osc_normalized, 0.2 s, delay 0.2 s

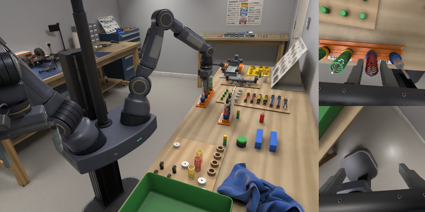R 310 -378 255, 0 1 -100, -39 -92 -1, 110. L 214 579 91, 0 0 -100, 31 -95 0, 34. Base. Camera 854 -449 589, -64 62 -45, 72 69 -7

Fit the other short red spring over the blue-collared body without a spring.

[0.000, 0.000, 0.000, 0.000, 0.000, 0.000, -1.00, 0.012, -0.028, 0.129, 0.000, 0.000, 0.000, 0.39, 0.000, 0.000, 0.000]
